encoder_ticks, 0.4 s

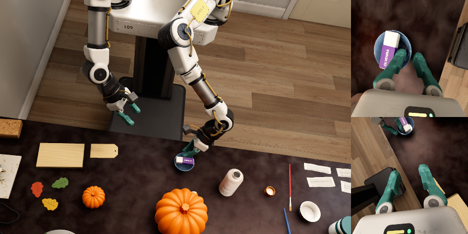R joints 1 38 4 107 60 39 58, 496 -48 196, 16 59 -79, 96 -26 0, 34. L joints -34 89 -53 94 -57 -74 -170, 515 156 30, 30 -49 -82, -94 0 -34, 13. Torso joints 684. Camera 1098 3 1126, -55 8 -83, -7 99 14
2056,2479,2089,3262,2726,2496,2711,34,1663,3061,1441,3113,1400,1203,119,13,684

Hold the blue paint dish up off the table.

2056,2479,2089,3262,2726,2496,2711,34,1662,3067,1447,3104,1405,1212,122,0,684
